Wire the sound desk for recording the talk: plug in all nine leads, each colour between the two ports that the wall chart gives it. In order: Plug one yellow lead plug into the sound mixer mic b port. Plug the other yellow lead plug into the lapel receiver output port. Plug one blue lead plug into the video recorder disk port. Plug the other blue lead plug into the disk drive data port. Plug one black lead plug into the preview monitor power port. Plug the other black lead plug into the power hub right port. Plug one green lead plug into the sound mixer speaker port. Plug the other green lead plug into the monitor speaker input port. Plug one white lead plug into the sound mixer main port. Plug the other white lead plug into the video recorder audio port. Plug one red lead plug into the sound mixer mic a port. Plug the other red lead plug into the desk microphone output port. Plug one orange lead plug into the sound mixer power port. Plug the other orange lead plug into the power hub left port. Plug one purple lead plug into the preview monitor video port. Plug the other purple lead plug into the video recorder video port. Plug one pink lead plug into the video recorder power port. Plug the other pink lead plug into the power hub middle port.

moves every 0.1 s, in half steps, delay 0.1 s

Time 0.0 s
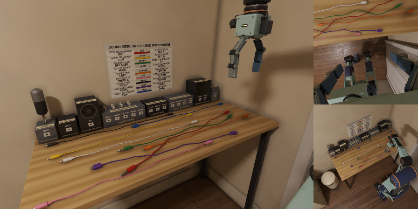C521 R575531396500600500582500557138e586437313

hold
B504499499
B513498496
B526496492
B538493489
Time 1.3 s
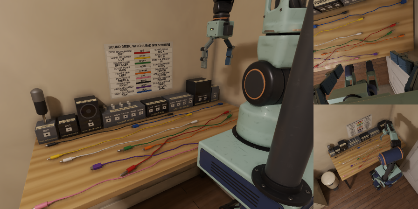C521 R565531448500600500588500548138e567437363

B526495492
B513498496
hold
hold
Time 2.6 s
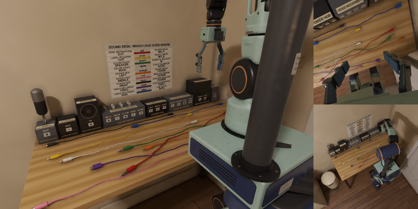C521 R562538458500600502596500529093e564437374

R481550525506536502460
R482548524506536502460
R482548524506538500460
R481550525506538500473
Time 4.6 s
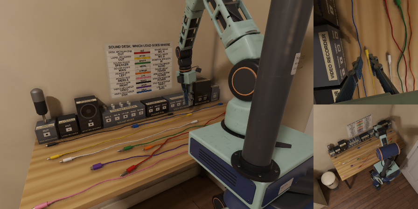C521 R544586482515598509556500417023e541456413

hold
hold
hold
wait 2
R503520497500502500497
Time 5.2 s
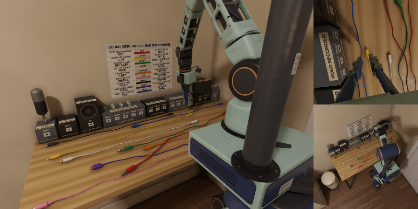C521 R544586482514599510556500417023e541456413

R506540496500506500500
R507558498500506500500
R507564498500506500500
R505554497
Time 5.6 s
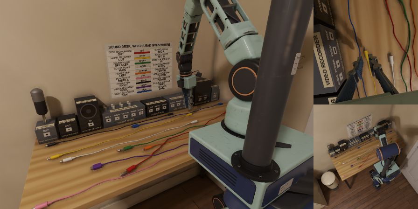C521 R545596482515599509553500415020e538462419

R503540499
R500526500
R500520500
R500510500
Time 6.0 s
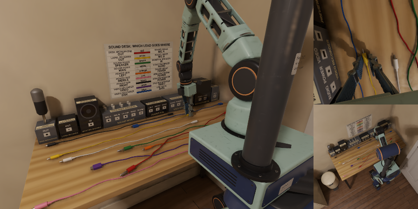C521 R546603481515599509552500415020e537465422

R500510500500500500490
R500510500500500500490
R500510500500500500490
R499510502500500500494
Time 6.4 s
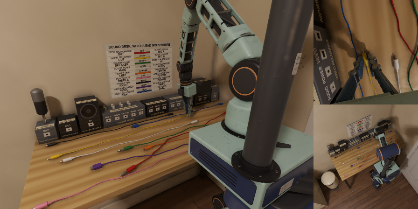C521 R546604481515599509552500415012e537465422

R499508502500500500494
R500508500500500500494
hold
hold
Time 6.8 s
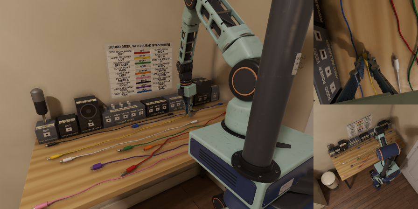C521 R546604481515599509552500415012e537465422

R492488498500494500500
R483464494500490500500
R473430491500484500500
R467410485500478500500
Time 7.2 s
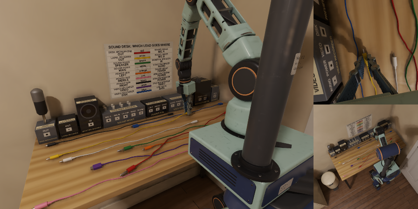C521 R542596480514598511558501419012e538460416

R459408472498474499500
R455418456498470499500
R453442437499466497500
R451466419500462500500
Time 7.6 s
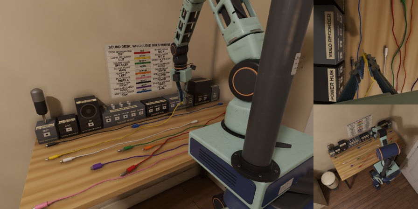C521 R533578471511598513575500434012e541449401

R449480410500462500500
R451486411498464499500
R446490413498462499500
R442494420498462499500
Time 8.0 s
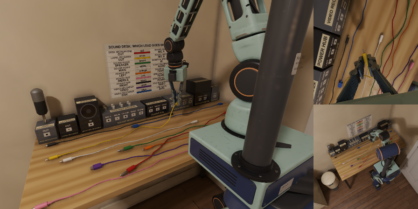C521 R521575452507598517591500458012e545442387

R435498428498462499500
R427502439497462501500
R417506450497462501500
R409512462497462501500
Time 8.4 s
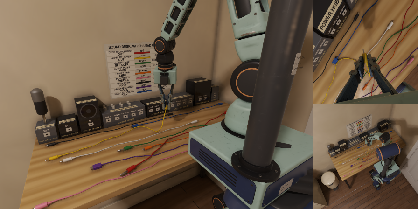C521 R505575438503598518599500486012e543441382

R400518476498464499500
R396520490499466502500
R392524501499466502500
R394526508499468502500e447536542
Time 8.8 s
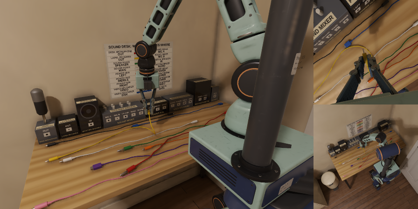C521 R483579435499599517599499513012e532447387

R393526512501470503500
R399526514501470504500
R409532515501470503500
R430540521501472503500
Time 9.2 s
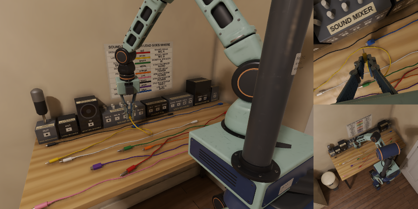C521 R461586438495599516593499536012e520456396

R458542526499478502500
R484540531499486502500
R496526526501492503500
R499510516
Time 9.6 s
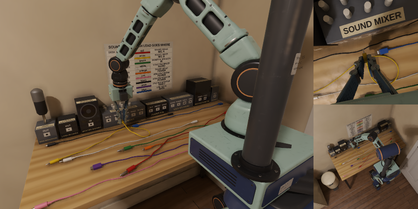C521 R455594444492599515588500547012e515463403

hold
R501500503
hold
hold
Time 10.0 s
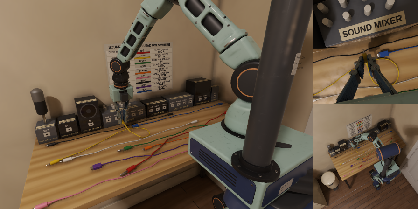C521 R455594444492598516588500547012e515464403

hold
hold
hold
R487502508
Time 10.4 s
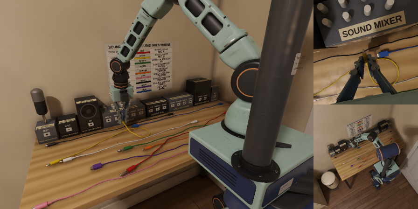C521 R455594445492598516588500547012e515464403

R476504515
R475506519
R479504519
R484500518
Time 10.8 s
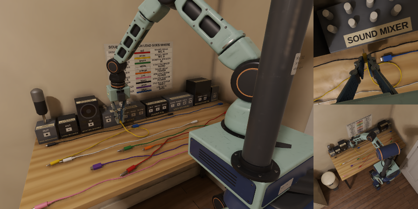C521 R450595448492599515588500547012e512467405

R488498517
R491500516
R489498520501498503500
R486498523
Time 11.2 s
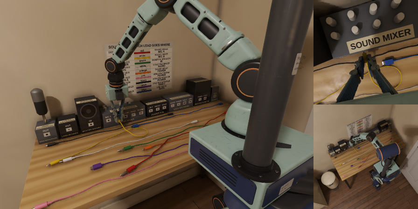C521 R448595451493599515588499547012e512470407

R486498525
R486498523
R491498514
R497500503
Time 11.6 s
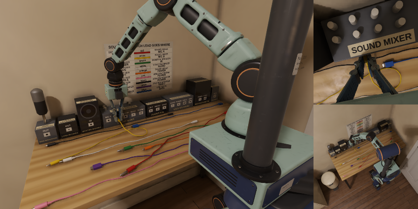C521 R448595452493599514588499547012e511471408

R502502494
R502502492
hold
hold
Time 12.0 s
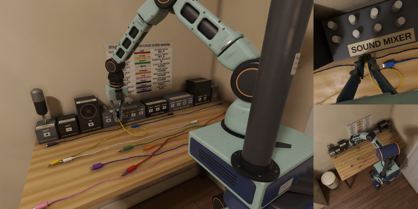C521 R448595452491598516588500547012e512469407

R501502496498500499510
R501498496
R502478494
R504458487500498500500
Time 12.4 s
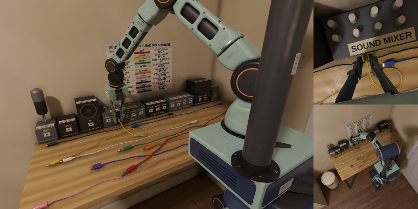C521 R448593451492598515588500547022e512468406

R495452471500486500500
R483458457500474500500
R471474453501468498500
R465490453499464497500
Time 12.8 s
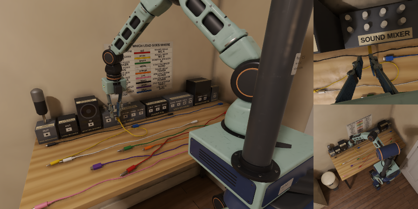C521 R445584443489598514579500561022e515463403

R462500454498462499500
R464500455500462500500
R463500452499462502500
R462502450499462502500
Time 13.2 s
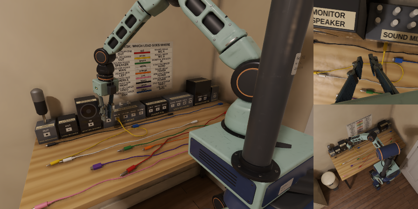C521 R436584433486598510558500582022e514464403

R465502453500462500500
R463500452500462500500
R464500450500462500500
R465502451500462500500
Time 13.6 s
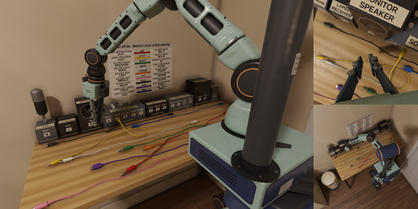C521 R428585422484599506532500595022e511467403

R466502449499462502500
R464502450497462501500e486520510
R466502449500462500500e484522510
R465504451500464500500e482522505
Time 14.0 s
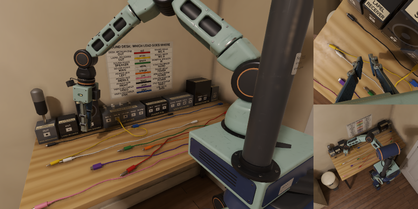C521 R421585411483599501503500600022e507471404

R466502449499464502500
R466502449499462502500
R466502449500462500500
R464504448500462500500
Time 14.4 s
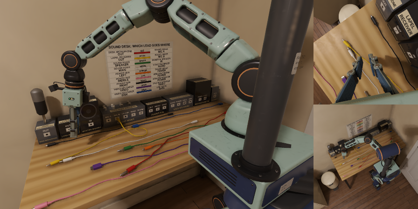C521 R413586400484599496475500597022e502476403

R466504449500462500500
R466502449499462502500
R465502451499464502500
R469502454500466500500
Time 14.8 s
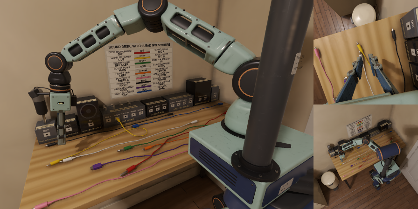C521 R405586389485599491448500585022e496483401

R473502460500470500500
R480502470499478502500
R489502482499488502500
R494500492500494500500
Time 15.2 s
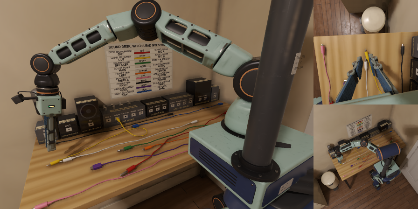C521 R401587382487598489434500575022e492488399

R497500497
hold
hold
hold
R503516505
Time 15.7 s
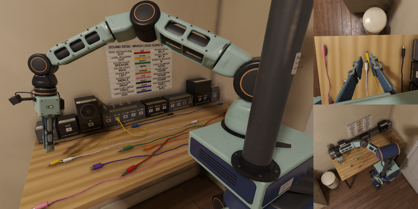C521 R400587382487599489433500574022e492489398

R505534510
R508552513
R507558511499502502500
R504552506
